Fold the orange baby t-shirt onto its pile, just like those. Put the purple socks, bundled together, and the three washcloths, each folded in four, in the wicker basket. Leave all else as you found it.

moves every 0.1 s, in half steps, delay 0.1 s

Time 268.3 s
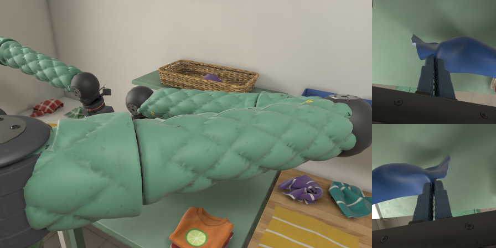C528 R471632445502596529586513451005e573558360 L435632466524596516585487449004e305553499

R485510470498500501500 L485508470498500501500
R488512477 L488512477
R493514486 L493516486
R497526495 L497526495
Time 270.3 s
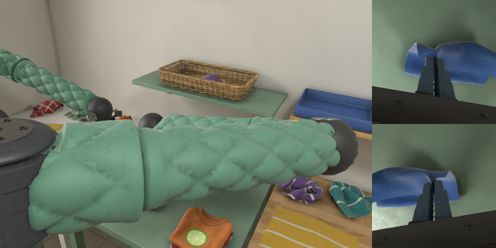C528 R478659457501596527586513451005e570572363 L442659478524596514585486449004e313567500

R516520528 L518520527
R515520526 L516520528e527508504
R517520525 L515520526
R516518523 L515516524
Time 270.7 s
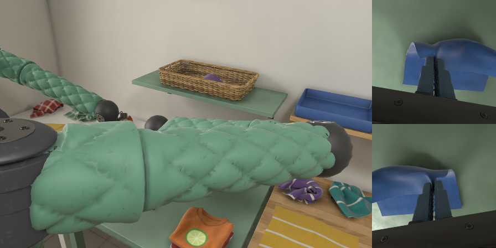C528 R482664463501596527586513451005e569575365 L445664485524596514585487449004e316568501

R513514520e492506515 L513514520
R508508516 L509510513
R505504511 L506506508
L504500503
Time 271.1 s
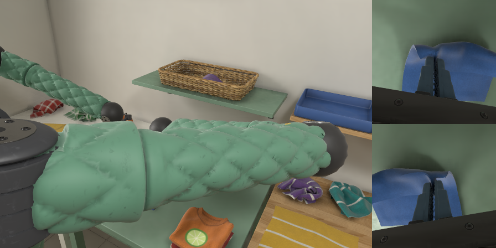C528 R485667468501596528586513451005e568575367 L448667489524596514585486449004e318570501

hold
hold
L499498498
L499498498
hold
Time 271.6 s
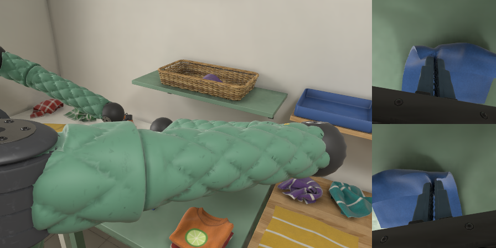C528 R485668468501596528586513451005e568575367 L448668490524596514585486449004e318570501

hold
R497500495 L497500495
R495504491 L494504492
R494508488 L492508488
R490512485 L488512486
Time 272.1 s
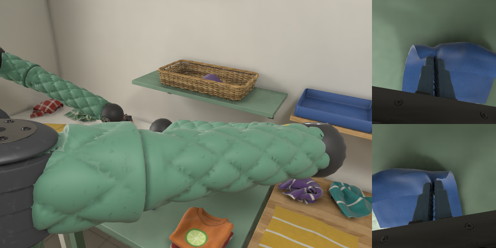C528 R484669467501596528586513451005e568576367 L447669489524596514585486449004e318570501

R486516482 L486514482
R486518480 L485516479
R486518478501498502500 L485518479e504514498
R487518475 L486518478e502512499
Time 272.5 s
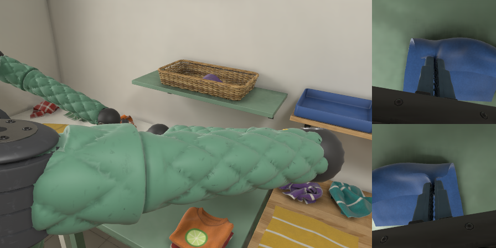C528 R481672464501596528586513451005e568579366 L445672485524596514585486449004e316573500

R487516475498500501500 L487516475e502512499
R487516475 L486516473e504516498
R485516474 L487516475498500501500e502514499
R486516473 L487516475e504516498
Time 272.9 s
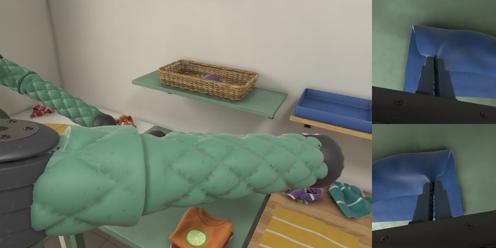C528 R478677458500596527587514452005e568582365 L441677480524596513585486449004e315575500

R487516475498500501500 L486516473e504514498
R487516475 L486516473498500501500
R485516476 L487516475
R487518475498500501500 L485518476498500501500
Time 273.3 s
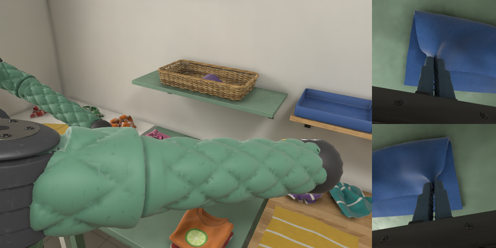C528 R476681454499596526587514452005e567585364 L439681475523596512585486449004e314578499

R487518475e496512502 L485518476
R488516477e496512502 L488516477
R487516480e498512501 L489516479498500501500
R490514480498500501500 L490514480
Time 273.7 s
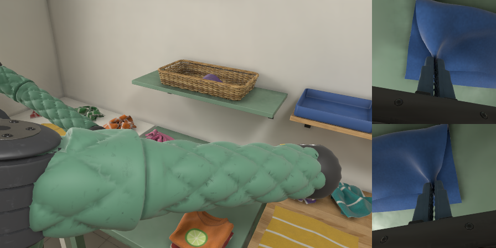C528 R473685449499597526586514452005e567588363 L436685471523597511585486449004e313581498

R493510486 L493510486
R495506489 L495506489
R496502493
hold
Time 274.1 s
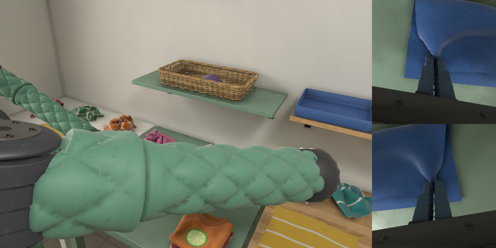C528 R472687447499597525586514451005e567589363 L435687469523597511585486449004e313583498

L501498497
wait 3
R495498491 L495496491
R492498484 L493496486
R490498480 L492496484
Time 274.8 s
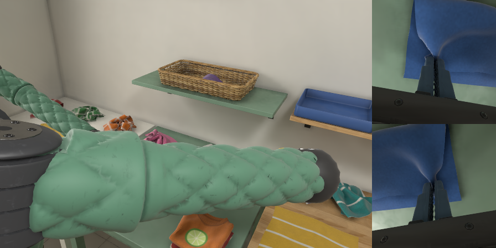C528 R471687446499597525586514452005e567590362 L434687467523597511585486449004e312583498

R491496482 L493498486e510498502
L495498489e508496503
Le505500502
hold
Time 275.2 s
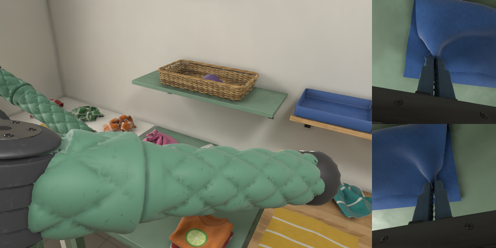C528 R470687444499597525586513451005e567590362 L433687466523597511585486449004e312583498

hold
R502498495500500500505 L497496499500500500506
R505498493500500500513 L494498501500500500514
R508498494 L492498502
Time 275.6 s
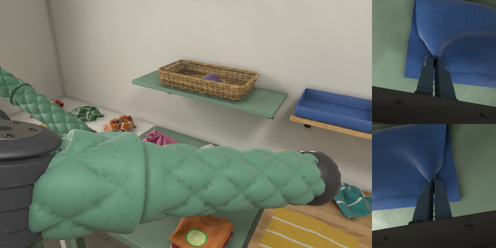C528 R470687443499597525586513451005e567590362 L433687466523597511585486449015e312583498

R508498494500500500521 L492498502500500500509
R508498494 L493496504
R508498494500500500509 L493498504501500502509
R508498494 L490498503
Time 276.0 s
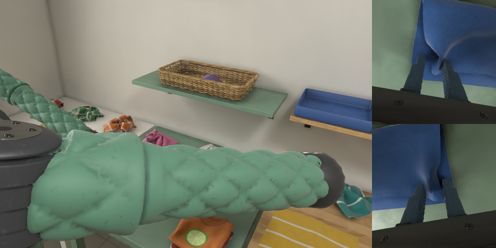C528 R472687442499597525586514451036e568590359 L431687467522597511585486449036e309582497

R508498494 L492498502500500500500
R505498493e504494498 L494496501
Re500494504
hold
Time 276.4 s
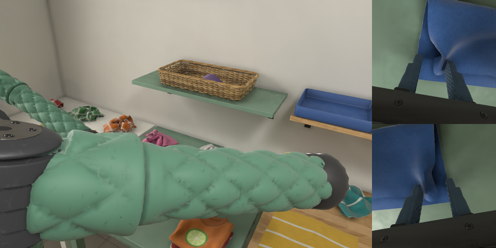C528 R473687442499597525586514451036e569589358 L430687468522597511585486449036e308582497

hold
hold
R502490499 L499492498
R501484497 L499484498
R503476496 L497476499
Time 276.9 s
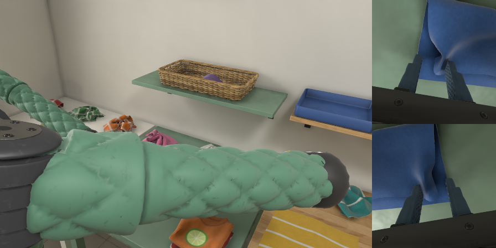C528 R473686442499597525586514451036e569588358 L429685468522597511585486449036e307581497

R504470495 L496470500
R504464495498500501500 L495464503501500502500
R506464499497500499500 L492462506500500504500e503474505
R511466508492500497500e499470521 L491464513497500508500e511468508
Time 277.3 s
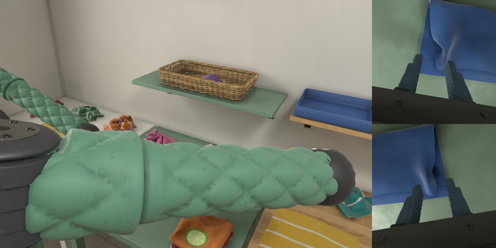C528 R475679441499597524586513451036e571585357 L428679469521597511585487449036e305577497

R514466515487500496500e493464535 L492466520497500513500
R515472517484500495500 L491472522497500517500
R515476517484500495500 L491476522497500520500
R512482514487500496500 L493484517497498517500
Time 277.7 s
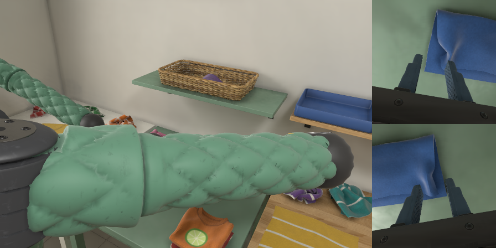C528 R478674445502599514587506450036e570579362 L427674473512599509586494449036e307571498

R509486509489500497500 L495486512499498512500
R506492504 L496492505498500505500
R502494499497502499500
hold
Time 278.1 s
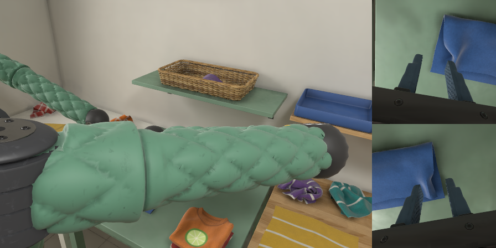C528 R479672447504600508586501450036e569576366 L426672476505600507586499450036e310568499

R499498498
hold
hold
R501500497 L501498497
R502500499 L501498497
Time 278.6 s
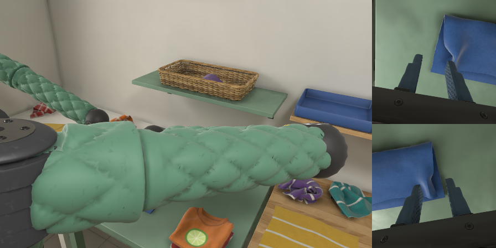C528 R479672447504600508586501450036e568576366 L426672476505600507586500450036e310569499

hold
hold
hold
R490498503500500500504 L495496503
R480498508500500500511 L487494509501500502500
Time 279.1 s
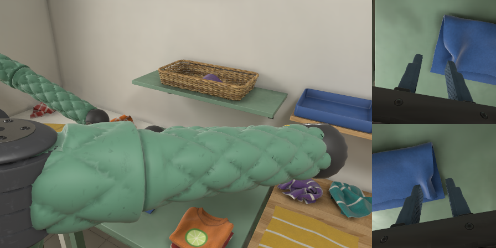C528 R479672447504600508586501450036e568576367 L425672476505600507586500450036e309568499

R470500515 L477490516
R464500521501500497509e473508548 L471488522
R455502525e467510555 L467486528
R451504527500498500506e466512553 L463484533
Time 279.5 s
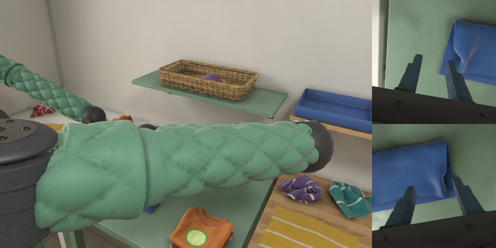C528 R471673452505600508586500450056e563578375 L420670481504600508586500450036e303566498

R454506524 L461482533
R460508523500500500504 L463480533
R464510518 L465480532e470482490
R470510515502500499503 L465480532
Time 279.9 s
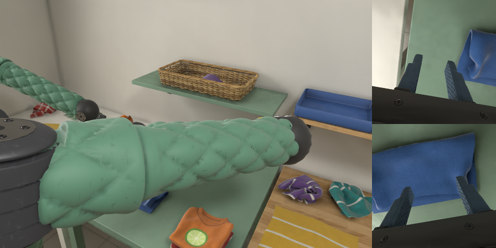C528 R462675457505600507587500450066e557581384 L411667489504600507586500450036e293563495

R472512516 L465478533
R473518514 L466478535
R477524512 L466476535
R484528508 L467478532
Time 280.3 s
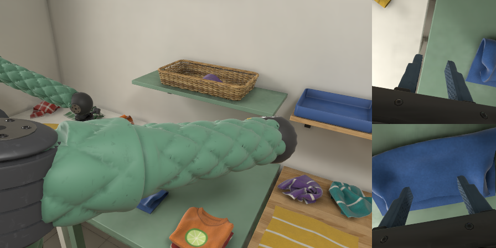C528 R456679461505600508587499450069e552584389 L404663497504600508586500450036e285560491

R491530505 L470478529
R499526503e488518508 L475480522
R502522499e490512507 L481482516e494490496
R501516497 L488486511
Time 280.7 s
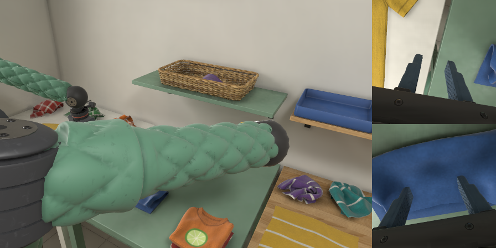C528 R455686462505600508587500450069e550588390 L398659502504600508586500450036e279558488

R501508497 L494492505
hold
hold
hold
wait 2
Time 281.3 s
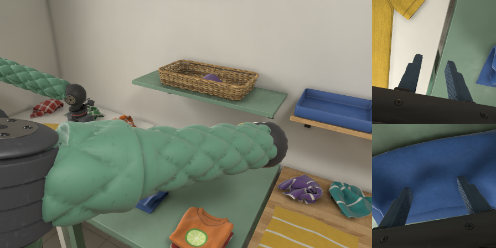C528 R455687462505600508587500450069e550588390 L397658503504600508586500450036e278557488

R501494497 L500494496
hold
hold
R501498497
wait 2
R501500497
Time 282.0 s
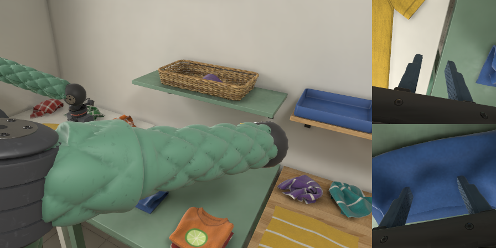C528 R455687462505600508587500450069e550588390 L397658503504600508586500450036e278557488

R501502497
R501504497
R502504499
R502504499
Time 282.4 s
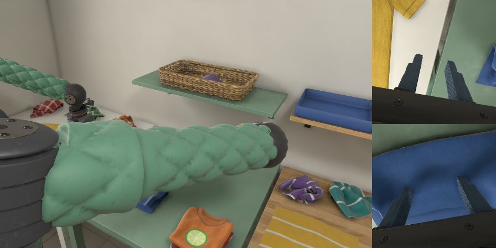C528 R455688462505600508587500450069e550589390 L397658503504600508586500450036e278557488

R499504498
R499502498
R501502497
R501502497
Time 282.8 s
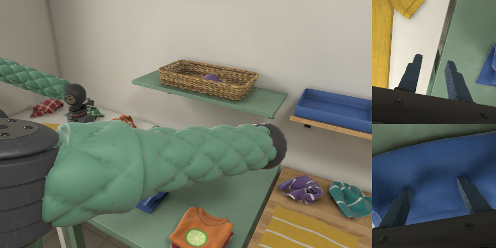C528 R455689463505600508587500450069e550590390 L397658503504600508586500450036e278557488

R501502497
R501502497
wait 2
R501502497500500500490
R501502497500500500490
R501504497500500500490
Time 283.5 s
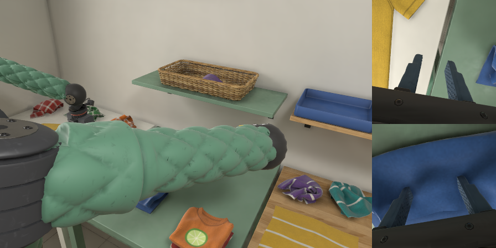C528 R455689463505600508587500450059e550590390 L397658503504600508586500450036e278557488

R501504497500500500497
R501502497
hold
R501502497500500500490
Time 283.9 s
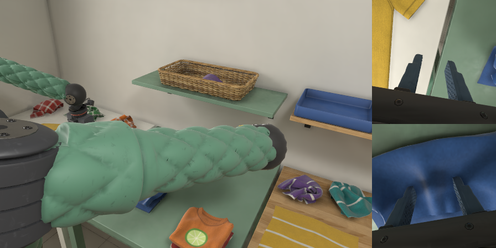C528 R455689463505600508587500450057e550590390 L397658503504600508586500450036e278557488

R501502497500500500490
R501504497500500500495
hold
R503502496500500500497
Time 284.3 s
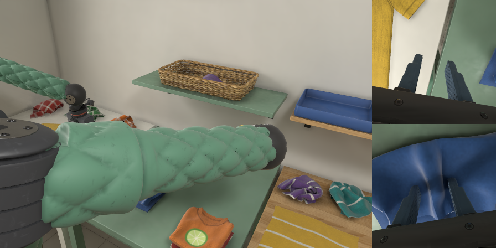C528 R455689463504600507587500450042e550590390 L397658503504600508586500450036e278557488

hold
R501504497500500500490
R501504497500500500490
R501502497502500499496
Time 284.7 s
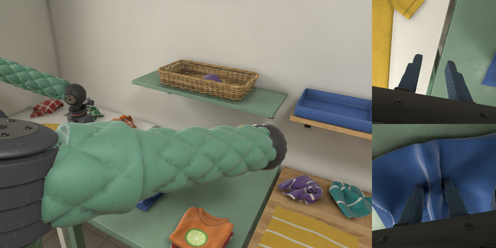C528 R455689463504600507587500450031e550590390 L397658503504600508586500450036e278557488

hold
R501504497500500500490
R501504497500500500490
R500504496500500500493
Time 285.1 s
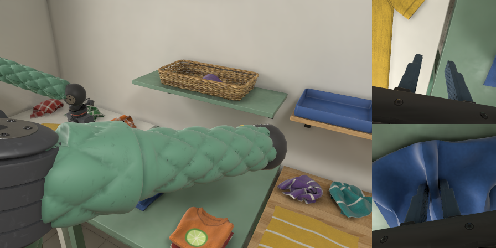C528 R455689463504600508587500450019e550590390 L397658503504600508586500450036e278557488

hold
hold
R500504496500500500504
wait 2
R503502496500500500490
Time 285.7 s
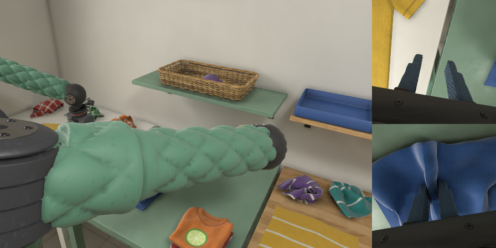C528 R455689463505600508587500450015e550590390 L397658503504600508586500450036e278557488

R503504496500500500492
hold
R500502496500500500494
R500504496500500500495
R500504496500500500495
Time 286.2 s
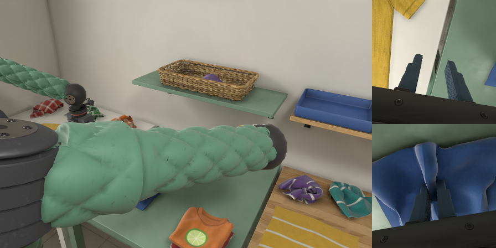C528 R455689463505600508587500450010e550590390 L397658503504600508586500450036e278557488

R500504496500500500495
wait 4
R501492497
R501486497498500501500
R503476496
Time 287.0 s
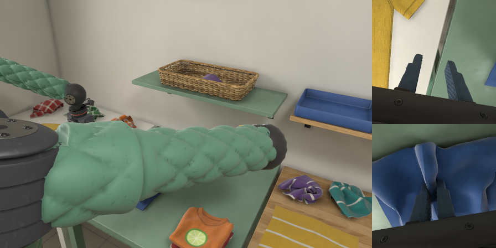C528 R455688463505600508587500450010e550589390 L397658503504600508586500450036e278557488

R503462496
R502452499
R501446502498502501500
R502444504e502472508
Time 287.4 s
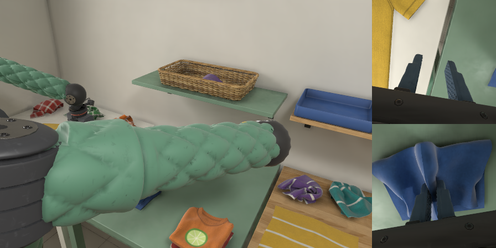C528 R456680463504600507587500450010e552585390 L397658503504600508586500450036e278557488

R504444503e502470508 L501498497
R505446504e505472504
R505446506e505476502
R506444508e501474506
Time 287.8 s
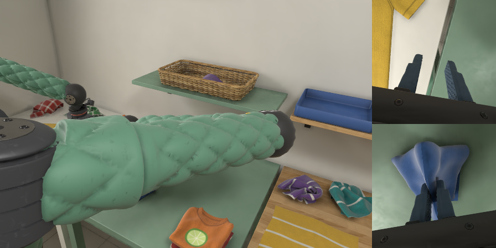C528 R456671464504600507586500449010e553580390 L397658503504600508586500450036e278557488

R508448507e501472506
R510446511502500499500
R509448513
R510446515
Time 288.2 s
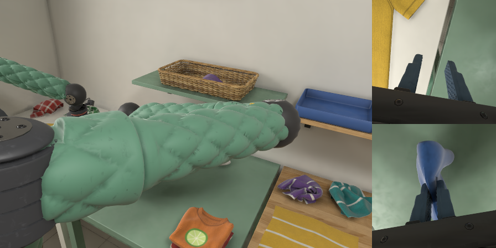C528 R458658467505600507586500449010e554571390 L397658503504600508586500450036e278557488

R510448515
R512452514502500499500
R511458512
R506470508
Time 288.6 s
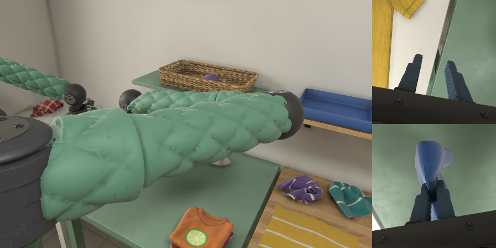C528 R460648471505600508586500449010e555566390 L397658503504600508586500450036e278557488

R505478504
R503486501
hold
hold
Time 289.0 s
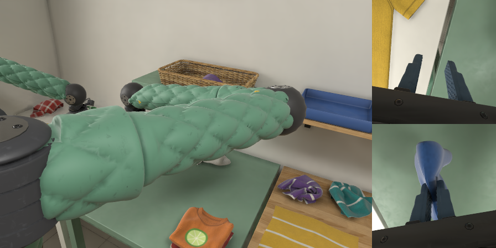C528 R461644472505600508586500449010e555565390 L397658503504600508586500450036e278557488

hold
hold
hold
L503498492500498496500
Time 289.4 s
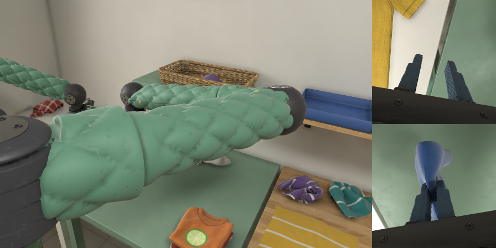C528 R461644472505600508586500449010e555565390 L397658503504600508586500450036e278557488

L504498487499498489496
L508500480497496481500
L512502476494494476493
L517502471494492471500
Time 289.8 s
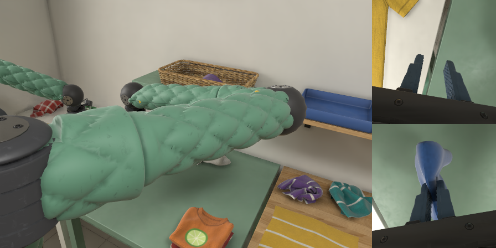C528 R461644472505600508586500449010e555565390 L398659501512599507587493451032e274558486

L520504465494492467496
L524504463493492465500
L527504464493490463497
L528504463493490463500
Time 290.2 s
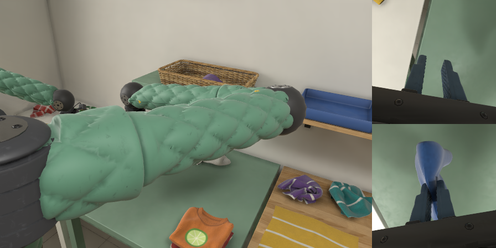C528 R461644472505600508586500449010e555565390 L403660494536593503585468458021e265564479

L530504462491490464496e487520488
L533502463491490464500e494520492
L535502462491490464497
L535504462490490467500
